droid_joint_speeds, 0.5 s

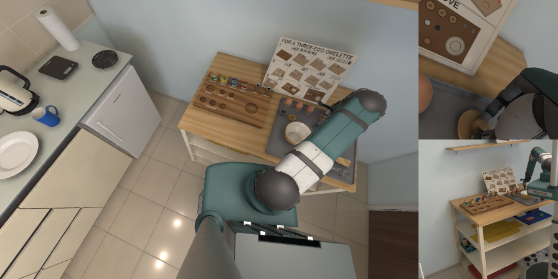R joints 44 73 67 3 0, 576 -484 892, 0 0 -100, 72 -70 0, 6, tips 15 31 125, 15 60 126, 7 44 74. Torso joints 800. Base. Camera -2 178 1727, 39 4 -92, 10 -100 0

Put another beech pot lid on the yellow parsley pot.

[0.00, 0.00, 0.00, 0.00, 0.00, 1.00, 0.002, 0.022, -0.007, 0.003, -0.024, -0.010, 0.000, 0.000, -0.006, 0.000, 0.000, 0.000, 0.000]
